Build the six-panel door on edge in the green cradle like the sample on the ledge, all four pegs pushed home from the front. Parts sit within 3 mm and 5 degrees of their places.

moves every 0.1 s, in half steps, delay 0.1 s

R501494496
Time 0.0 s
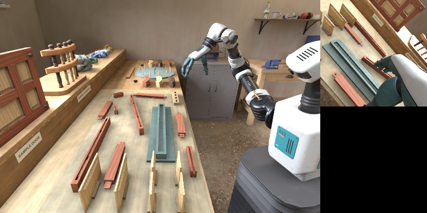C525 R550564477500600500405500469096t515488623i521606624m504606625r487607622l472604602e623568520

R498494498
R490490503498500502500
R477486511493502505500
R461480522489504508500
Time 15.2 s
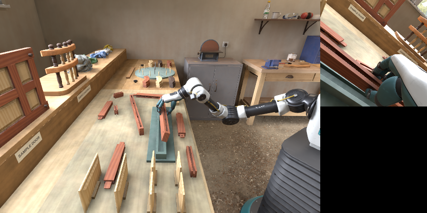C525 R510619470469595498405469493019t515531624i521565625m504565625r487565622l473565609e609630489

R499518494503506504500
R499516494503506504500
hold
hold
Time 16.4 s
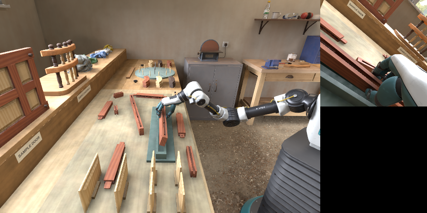C525 R509623470468595500405468496019t515531624i521565625m504565625r487565622l473565609e610632488

R502498500501506496500
R498496500501506490500
R494494499499504480500
R492494501500502474500
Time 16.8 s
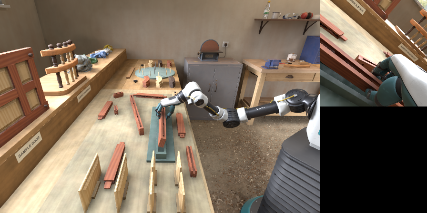C525 R508625470475597501403475499019t515531624i521565625m505565625r487565622l473565609e608631482

R490496501500500470500
R492498503500498472500
R497500505501498478500
R499504506502498486500
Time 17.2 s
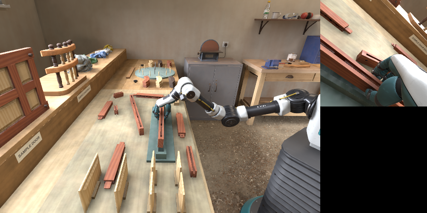C525 R507626471495600501400495498019t515531624i521565625m505565625r487565622l473565609e601621473

R501504506503498491500t501518494i499491497m500494497r501497499
R503504504504498497500
R504506501504498501500
R504508499504498501500
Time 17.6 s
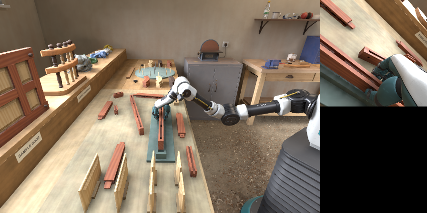C525 R507627471499600503400499496019t516531624i521565625m504565625r488564622l473565609e600619471

R502508500504498501500
R504506499504500501500
R504506497504500501500
R503506495504500501500
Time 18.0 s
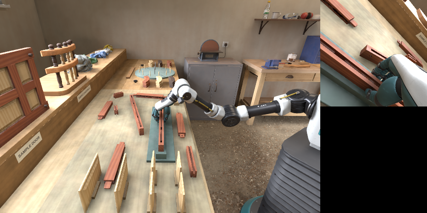C525 R507630471499600506400499495019t516531624i521565625m504565625r488564622l473565609e601621471

hold
R504498497
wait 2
R502496500t500511497i500494499m500497499r500499500
Rt500502500i500499500m500499500r500499500
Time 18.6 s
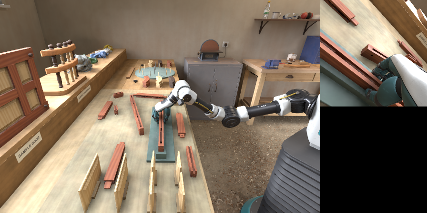C525 R507631471498600507400499495019t516531624i521565625m504565625r488564622l473565609e602622471

Rt500498500i500502500m500502500r500502500l500502500
R504498499t500497500i500504500m500504500r500504500l500504500
Rt500494500i500506500m500507500r500508500l500508500
Rt500493500m500504501r500506500l500507500
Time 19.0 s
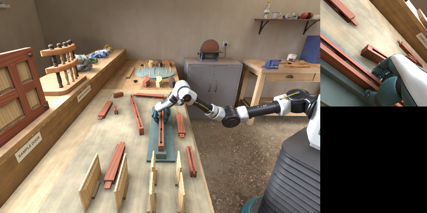C525 R507632471498600507400499495027t516527624i521569625m504569625r488568622l473569609e602622471

Rt500495500i500502500m500502500
hold
R504486499
R504462499m500501500
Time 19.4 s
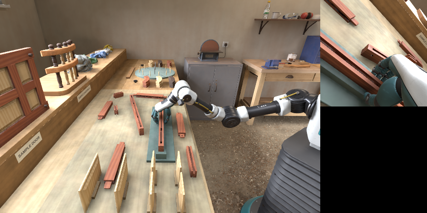C525 R507631471498600507400499495033t515522624i521571625m504570625r488572622l473573609e602622471

R512442500504500501500t500491500i500509500m500510501r499509500l500507500
R536438501513502504500t500489500i500511500m500512501r499511500l500511500
R563458503521504505500
R588488507527506504500l500506500
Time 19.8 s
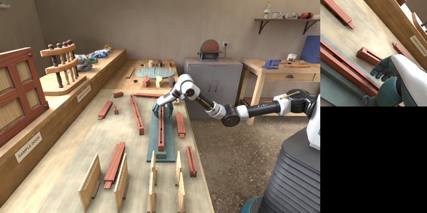C525 R511621471496599513400497496051t515514625i521580626m504580626r487580622l473581609e601619469

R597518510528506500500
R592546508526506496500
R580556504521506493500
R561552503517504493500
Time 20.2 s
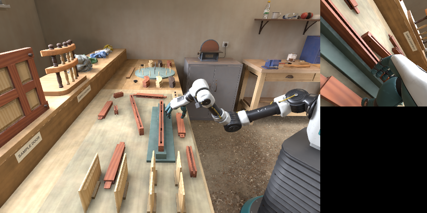C525 R531628474497594533400497500056t515511624i521582625m504582626r487583622l473585609e610637478

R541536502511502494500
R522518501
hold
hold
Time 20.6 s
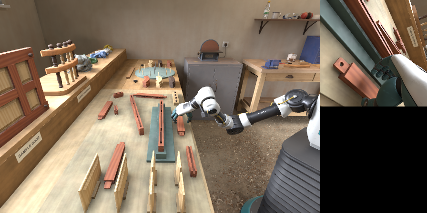C525 R536633474500593537400500500056t515511624i521582625m504582626r487583622l473585609e614641480

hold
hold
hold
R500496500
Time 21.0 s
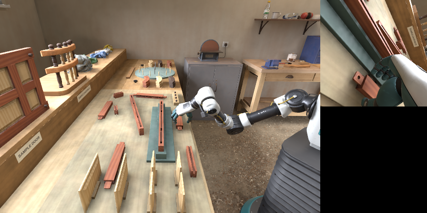C525 R536633474500593537400500500056t515511624i521582625m504582626r487583622l473585609e613641480

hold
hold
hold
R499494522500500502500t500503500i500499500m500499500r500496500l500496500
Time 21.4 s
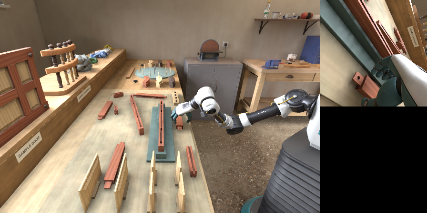C525 R535633474500593537400500500056t515511624i521582625m504582626r487583622l473585609e613641480

R497492547501498504500t500510499i500496499m500497499
R496494569t500505500i500498500m500498500
R497496575500500500500t500511499i500494500m500496499
R500496565t500497500i500499500m500498500
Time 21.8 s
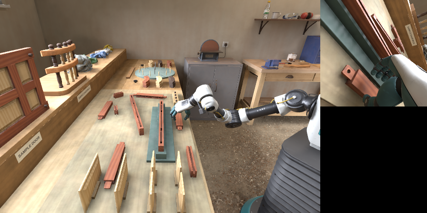C525 R534633487499593538400499500046t516519624i521579625m504580625r487579622l473581609e617635497

R501496544500500498500
R503496522
hold
hold
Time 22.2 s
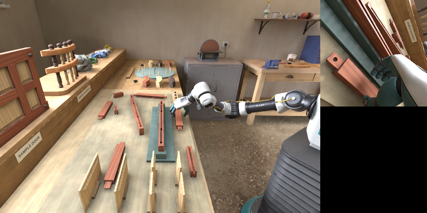C525 R534633493500593537400500500048t515515624i521578625m504578625r487579622l473581609e619630506

hold
R502496500
R501508506
R502530514500502500500
R503544520
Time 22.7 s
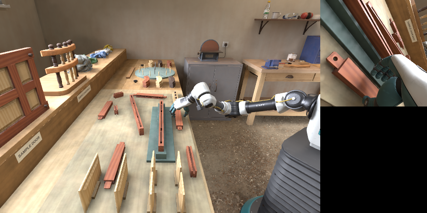C525 R534635494500593537400500500048t515515624i521578625m504578625r487579622l473581609e619630507

R503542520
R502528514
R503512506
hold
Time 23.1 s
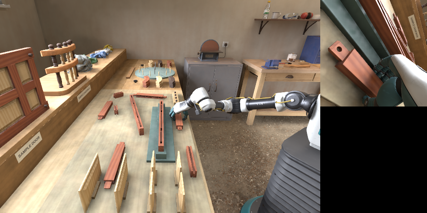C525 R534642497500593537400499500048t515515624i521578625m504578625r487579622l473581609e624627515

Ri500501501
Rt500512500i501489501m500488500r500488500l500487500
hold
Rt500501500i501498500m500499500r500495500l500495500
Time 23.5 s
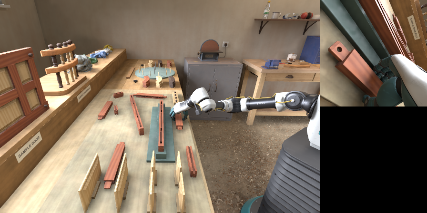C525 R534642497499593537400499500040t515520624i521576626m504573626r487574622l472575609e624627515

Rt500505499i500496499
Rt501516496i500492497m500501498r501501499
Rt502524494i500487497m500496498r501498499
R504502501499496496500r501495499
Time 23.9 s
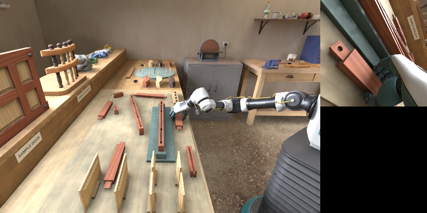C525 R534642497499593537400499500036t516524624i521575625m504575625r487574622l473574609e624627515

R504498499501490494500t501521494i500485497m500491498r500495499l500497500
R506490499501490494500r500495499
R506478499r500495499l500497500
R504466499500498498500t499518495i500487498m500493499
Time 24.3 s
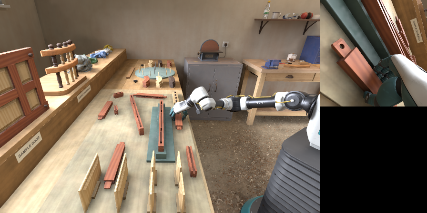C525 R534642497500593537400502495034t517524624i521574625m504573625r487573622l473571609e625624517

R502456500t498516496i500489499m500495499r501496499
R504458499t498515497i500491499
R504466499t498518495i500489498
R504478499t499521494i500488497m500494498
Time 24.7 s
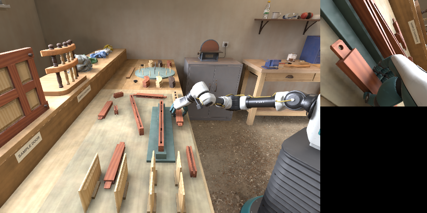C525 R534635497500593537400502495035t516523624i521573625m504573625r488572622l473571609e623623516

Rt500524493i500487497m500493498
Rr500496499
hold
hold
R495486481495506507500
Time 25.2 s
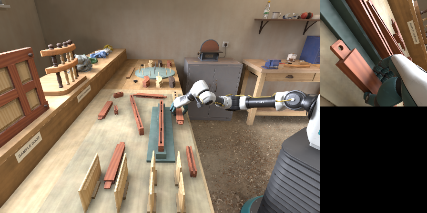C525 R534633497500593537400502495034t516523624i521573625m504573625r487572622l473571609e622623515

R488476459488512514500
R483470440481516519500
R482464434477518522500
R482460434477522522500
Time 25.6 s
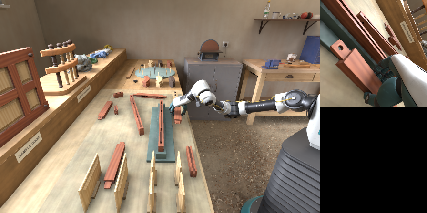C525 R530629488494596528400492504034t516523624i521573625m504573625r487572622l473571609e618629505

R484460436479524519500
R487460437479526519500
R489460439478528517500
R491458441478530515500
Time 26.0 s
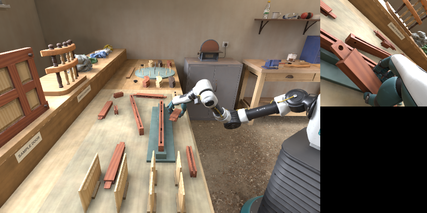C525 R526621473483598512406480526034t516523624i521573625m504573625r487572622l473571609e610635481

R493460442480530513500
R496460444480530513500
R498460444480530513500
R498460444480530515500
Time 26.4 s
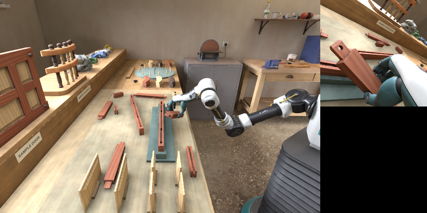C525 R524614462476597503414477546034t516523624i521573625m504573625r487572622l473571609e607634466

R498460446482530515500
R499462450482530515500
R499460450482532515500
R497460450482532515500
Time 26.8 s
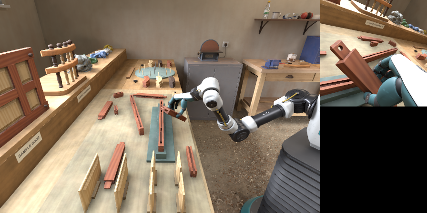C525 R523607451466594496429477567034t516523624i521573625m504573625r487572622l473571609e606630450

R496460448482530517500
R497460450485530518500
R497460454485530518500
R497460454485530520500
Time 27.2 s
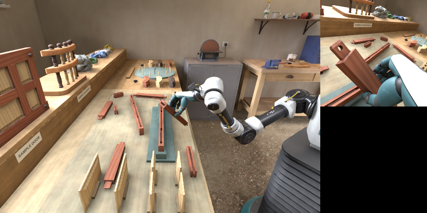C525 R521598439452588494451479585034t516523624i521573625m504573625r487572622l473571609e606622434

R497460454485528522500
R497462456485528524500
R496464458485526524500
R494468460486524526500
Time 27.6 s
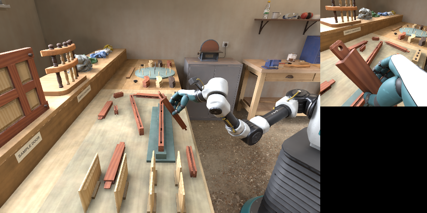C525 R519592432439579496470482594034t516523624i521573625m504573625r487572622l473571609e608617428

R492470463486524528500
R491476465486522530500
R489480469487518532500
R486486472487514534500
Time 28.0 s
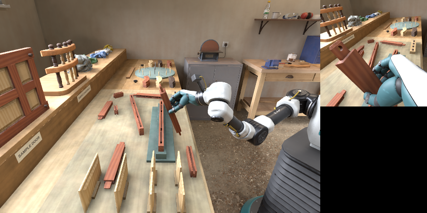C525 R516587424424565500489487599034t516523624i521573625m504573625r487572622l473571609e610613421

R485488478489512536500
R483494480489508536500
R485496484491504532500t500524493m501493498r500497500
R490510489493502521500
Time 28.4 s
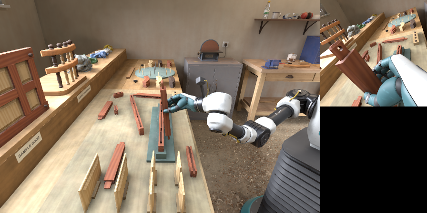C525 R511585419411545502499494600034t516523624i521573625m504573625r487572622l473571609e611614419

R497522496498502510500
R502516500
R504504499500500502500
R504498499
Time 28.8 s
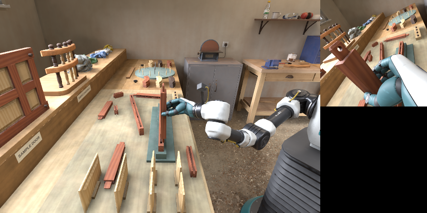C525 R510588419408538502500496600034t515523624i521573625m505573625r487573622l473571609e612618420

hold
hold
R496494499498500500500
R490492498
R492492499498502500500
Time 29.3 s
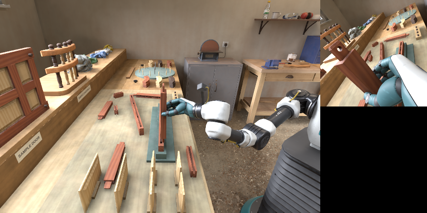C525 R510588419408538502500497600034t515523624i521573625m505573625r487573622l473571609e612618420

R500492500
Ri500490498r500495499
hold
hold
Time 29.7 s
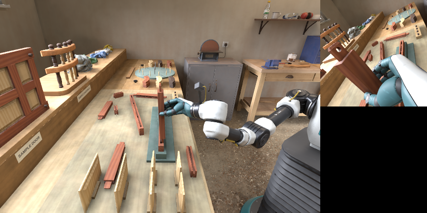C525 R508587418408538502501497600034t515523624i521572625m505573625r487573622l473571609e611615420

hold
R504494499500500502500
R504492499501502506500
R504492497501504510500
R504496497
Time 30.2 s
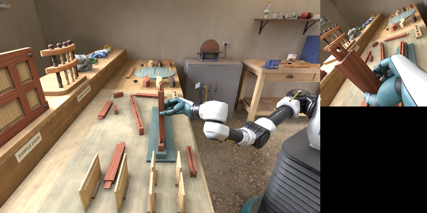C525 R508587418407536503502497600034t515523624i521572625m505573625r487573622l473571609e611616420

R504504497501502504500t502524493
R504506499
R504508499
R504506501
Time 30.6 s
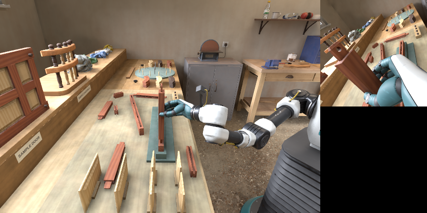C525 R508588418406533504504497600034t515523624i521572625m505573625r487573622l473571609e612617420

R504508501
R502508500
R502508500
R504508499
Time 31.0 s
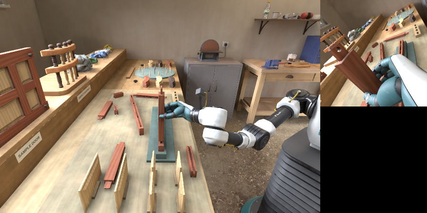C525 R508591418406533504504497600034t515523624i521572625m505573625r487573622l473571609e612619420

R504508499
R504508499
R504508499
R504506499
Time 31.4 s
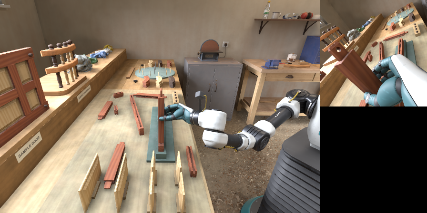C525 R508593418406533504504497600034t515523624i521572625m505573625r487573622l473571609e613620421

R504506499
R504504499
hold
hold
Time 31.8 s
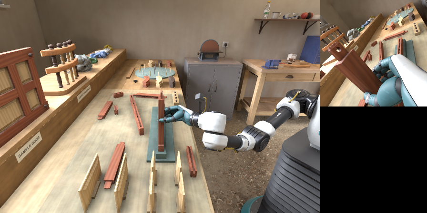C525 R508595418406533505504497600034t516523624i521572625m505573625r487573622l473571609e613622421

Rt502519495i499492499m500494498r500496499
Rt501508498i500497499m500498499r500499500
Rt500499500i500501500m500501500r500501500l500501500
Rt500497500i500503500m500503500r500503500l500503500
R504498499t499495500i500505500m500505500r500505500l500506500
Rt499492500i500507500m500507500r500507500l500509500
Ri500504500m500503500r500504500l500508500
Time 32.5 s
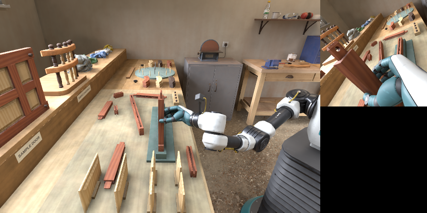C525 R508595418406534504504497600040t516520624i521575625m505576625r487576622l473573609e613622421

Rt500496500m499501500
R506496501t500499500r501500499
R526496500l500501500
R550496499502498500500t500506500i500496500m500495500r500495500l500495500
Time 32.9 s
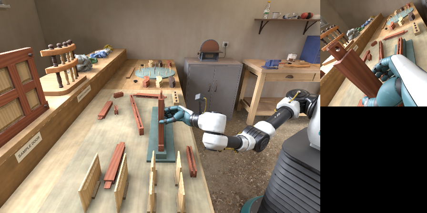C525 R508595418406533504504497600050t515514624i521579625m504580625r487580622l473581609e613622421

R555498492503492493500i500495500r500495500l500495500
R542502484506484487500m500495500r500495500
R529506477507476481500t500504500i500495500m500495500r500495500l500495500
R520508475509472478500t500503500i500496500m500496500r500496500
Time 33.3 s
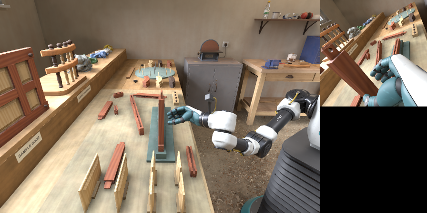C525 R518596416408539498495494600040t515520624i521574625m504575625r488575622l473576609e619630419

R516506473509470480500t500499500i500501500m500499500l500497500
R512506472510470482500t500506499i500497499m500498499
R510506472511468482500t500502500i500499500m500499500
R508506473511468482500t500507499i500496500m500497500
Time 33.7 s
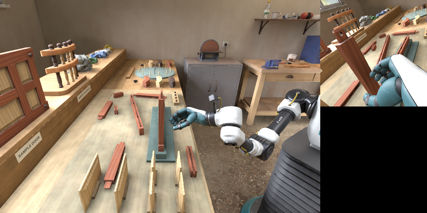C525 R521599410417552482473490596034t515523624i521571625m504571625r487571622l473573609e620632418

R508506473511468482500t501515497i500492499m500495499
R506506475512468484500t500502500i500499500m500499500
R504504475512468484500t500495501i500502500m500502500
R504506475514468486500t499490502i500505501
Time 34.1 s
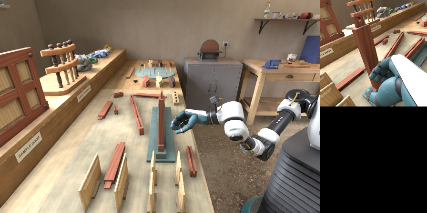C525 R522602405428563471453487587019t516533622i521566624m504568625r487571622l473573609e621632418

R502506475514468486500
R502508475514468486500
R500506476514468486500
R500506476516468485500
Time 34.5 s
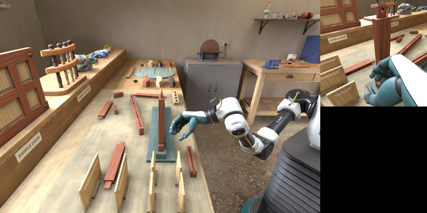C525 R523604399443573463433485573032t515523624i521571625m504571625r487571622l473573609e619631419

R500504476516466485500
R503506477516468485500
R503506477514468486500
R503506477514468486500
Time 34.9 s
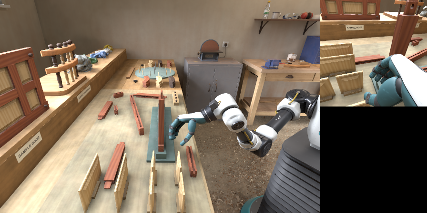C525 R523607394460583460417486553032t515523624i521571625m504571625r487571622l473573609e617627420

R501506480516468487500
R501506480516468487500
R503506479514468488500
R503504479514468486500
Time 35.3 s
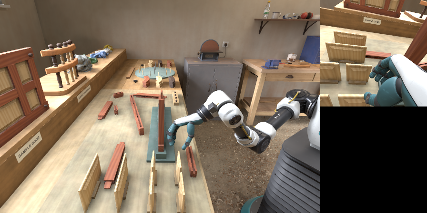C525 R523609390478590463406490531032t515523624i521571625m504571625r487571622l473573609e614622420

R503504481514468486500
R504502483512470488500
R504502487511474492500
R504500489507482495500
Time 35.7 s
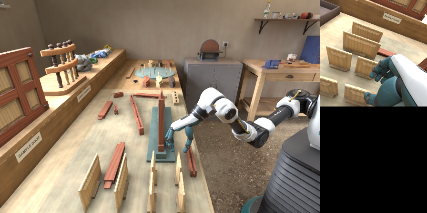C525 R524611386495595469400497508032t515523624i521571625m504571625r487571622l473573609e611615421

R503500495503490495500
R504498497502496498500
hold
R504496499
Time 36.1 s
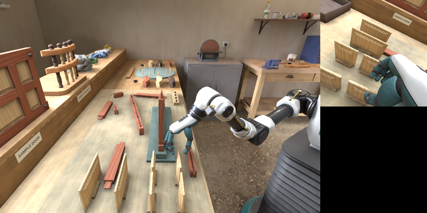C525 R524612385501596472400501499032t515523624i521571625m504571625r487571622l473573609e610612421

hold
R504506497
R507524491500502502500
R510542484
R508548483
